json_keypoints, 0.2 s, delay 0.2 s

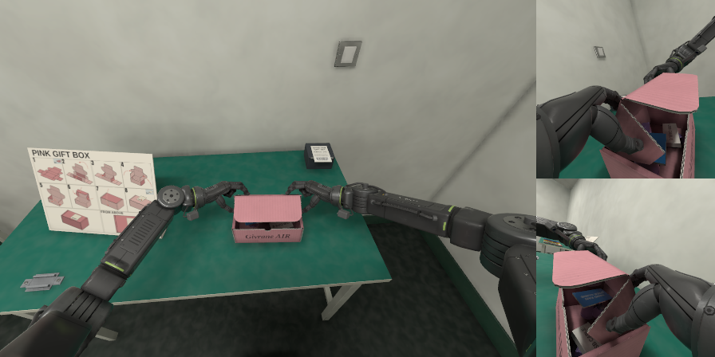R 558 -88 148, -1 67 -74, 66 56 50, 61, tips 13 3 105, 20 76 105, 5 76 105, -8 34 56, -18 33 50. L 554 92 150, 2 -67 -74, -68 54 -50, 55, tips 12 -6 105, 20 -74 105, 5 -72 105, -8 -34 54, -18 -33 48. Base. Camera 136 0 682, 70 0 -71, 0 -100 0
{"right": {"points": [558.9, -168.6, 236.9, 531.3, -111.1, 127.5, 584.5, -65.3, 168.3], "thumb": [12.9, 2.5, 105.2], "index": [19.8, 76.2, 105.2], "middle": [5.3, 76.4, 105.1], "ring": [-7.9, 33.7, 55.5], "little": [-17.6, 33.0, 50.4]}, "left": {"points": [552.0, 172.4, 239.6, 528.6, 112.3, 131.7, 579.3, 72.2, 168.8], "thumb": [12.3, -5.7, 104.7], "index": [19.9, -74.2, 105.2], "middle": [5.1, -71.5, 105.0], "ring": [-8.2, -34.2, 53.7], "little": [-18.1, -33.3, 48.5]}, "base": [0.0, 0.0, 0.000]}

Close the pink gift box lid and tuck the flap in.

{"right": {"points": [560.3, -184.6, 233.7, 535.9, -124.3, 126.8, 582.8, -84.0, 162.7], "thumb": [12.9, 7.6, 105.2], "index": [19.8, 70.8, 105.1], "middle": [5.3, 72.4, 105.1], "ring": [-7.9, 33.7, 54.0], "little": [-17.6, 33.0, 48.9]}, "left": {"points": [502.8, 193.9, 308.9, 480.4, 136.1, 198.5, 535.7, 93.6, 238.9], "thumb": [12.9, -2.4, 104.7], "index": [19.9, -76.4, 105.3], "middle": [5.2, -76.5, 105.0], "ring": [-8.2, -34.1, 54.5], "little": [-18.1, -33.3, 49.3]}}
